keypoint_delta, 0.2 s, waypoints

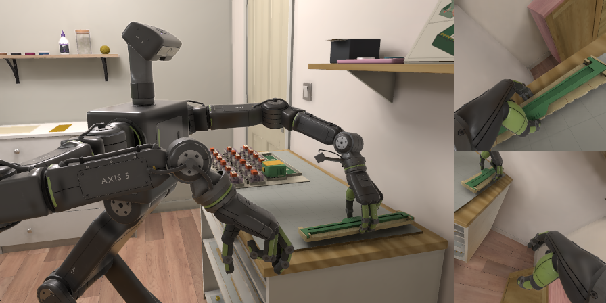R 41 339 546, 0 100 0, 100 0 6, 67, tips 14 6 125, 24 88 126, 7 88 125, -10 41 66, -21 39 59. L 356 438 913, -3 99 11, -29 -11 95, 50, tips 15 -17 124, 24 -82 125, 6 -82 125, -10 -40 60, -21 -39 54. Base. Camera 1339, 0 24 97, 100 1 0

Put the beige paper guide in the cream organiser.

R500500500495500500504499500t500500500i500500500m500500500r500500499l500500500 L497459521499503484496499514t502476494i499516498m499511498r500499497l500500498 B500500500
